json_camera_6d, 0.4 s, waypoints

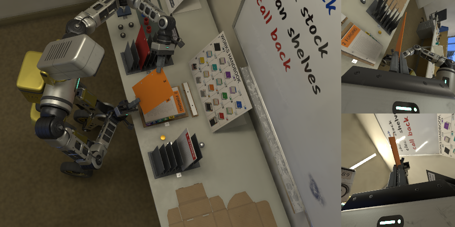R -152 -62 1865, 67 -43 -60, 62 -13 78, 1. L -50 -196 1761, -16 95 28, -62 13 -77, 1. Base. Camera 1916, 6 -34 -94
{"right": {"position": [-0.152, -0.062, 1.865], "rotation": [0.413, 0.892, -0.182, 0.615, -0.126, 0.778], "gripper": 0.001}, "left": {"position": [-0.050, -0.196, 1.761], "rotation": [0.769, 0.298, -0.566, -0.619, 0.126, -0.775], "gripper": 0.001}, "base": [0.000, 0.000, 0.000]}

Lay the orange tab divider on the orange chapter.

{"right": {"position": [-0.152, -0.062, 1.864], "rotation": [0.413, 0.892, -0.183, 0.615, -0.125, 0.779], "gripper": 0.000}, "left": {"position": [-0.049, -0.196, 1.762], "rotation": [0.768, 0.298, -0.567, -0.620, 0.127, -0.774], "gripper": 0.015}, "base": [0.000, 0.000, 0.000]}
